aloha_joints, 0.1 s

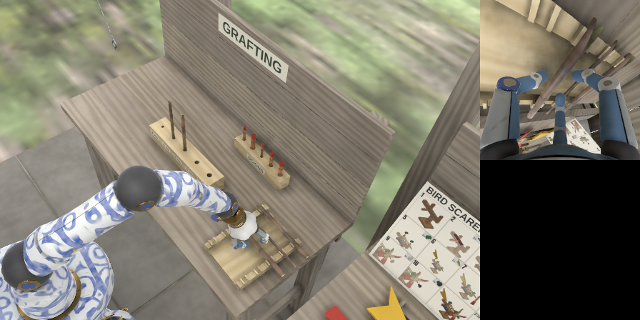R joints 19 49 12 97 -44 16 26, 637 -117 801, 38 -12 -92, 93 5 37, 44, tips 0 -30 146, 26 15 147, -26 15 147. Torso joints 519. Base. Camera 149 -638 2067, 39 49 -78, 82 -58 4
[0.332, 0.853, 0.209, 1.691, -0.772, 0.271, 0.457, 0.31, 0.000, -0.030, 0.146, 0.026, 0.015, 0.147, -0.026, 0.015, 0.147, 0.519, 0.000, 0.000, 0.000]

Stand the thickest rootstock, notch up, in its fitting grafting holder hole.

[0.330, 0.854, 0.206, 1.691, -0.773, 0.268, 0.459, 0.30, 0.000, -0.028, 0.146, 0.024, 0.014, 0.147, -0.024, 0.014, 0.147, 0.519, 0.000, 0.000, 0.000]
